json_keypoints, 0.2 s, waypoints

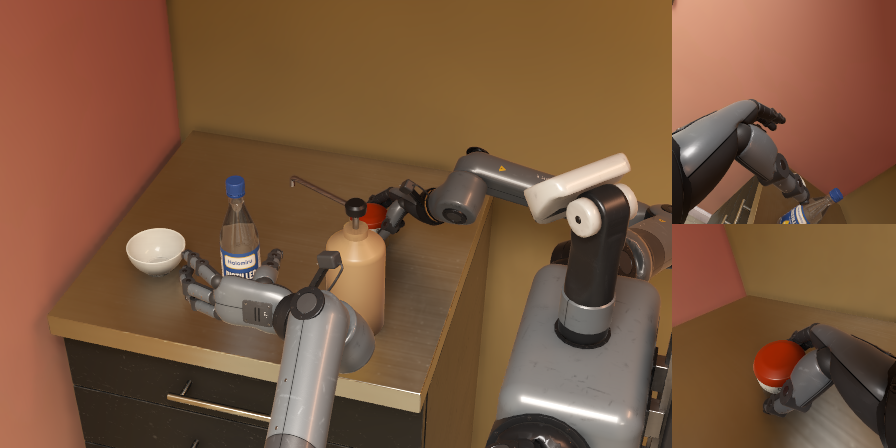R 474 -502 29, 63 27 -73, 39 -92 -1, 73, tips 17 2 124, 28 91 125, 6 92 125, -13 40 67. L 517 3 323, 51 -85 -16, -86 -51 -5, 96, tips 17 13 122, 29 -106 124, 6 -107 125, -18 -107 121. Camera 9 1077 1244, 26 -77 -59, -95 -31 -1
{"right": {"points": [398.9, -533.7, 116.6, 456.0, -458.5, 29.1, 492.0, -544.6, 28.4], "thumb": [16.8, 1.5, 123.8], "index": [27.6, 90.8, 124.7], "middle": [5.6, 91.8, 124.8], "ring": [-13.1, 40.2, 67.0]}, "left": {"points": [455.7, 104.6, 342.6, 466.9, -26.3, 320.3, 566.6, 32.7, 325.8], "thumb": [16.8, 12.6, 122.0], "index": [29.1, -105.9, 123.5], "middle": [5.6, -106.9, 124.6], "ring": [-18.0, -107.0, 121.0]}}

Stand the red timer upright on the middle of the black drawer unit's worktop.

{"right": {"points": [398.9, -533.6, 116.9, 457.5, -461.9, 29.4, 490.6, -541.0, 28.7], "thumb": [16.8, 5.4, 123.8], "index": [27.6, 85.9, 124.7], "middle": [5.6, 86.9, 124.8], "ring": [-13.1, 40.3, 66.7]}, "left": {"points": [455.6, 104.8, 342.7, 466.8, -26.2, 320.4, 566.5, 32.8, 325.9]}}
